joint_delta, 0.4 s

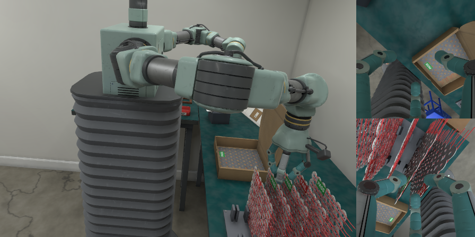R joints 105 57 -112 102 -112 94 15, 485 -342 252, 0 0 -100, -100 1 0, 33, tips 0 -25 147, 21 12 146, -21 12 146. L joints 96 61 -99 118 -124 100 15, 442 309 250, 7 1 -100, 98 -18 7, 69, tips 0 43 147, 37 -21 147, -37 -21 147. Torso joints 469. Base. Camera 196 -945 661, -1 91 -41, 100 4 7

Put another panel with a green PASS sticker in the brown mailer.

R476503499498489476510501t500499500i500500500m500500500 L500500500501500500500500t500500500i500500500m500500500 B500500500
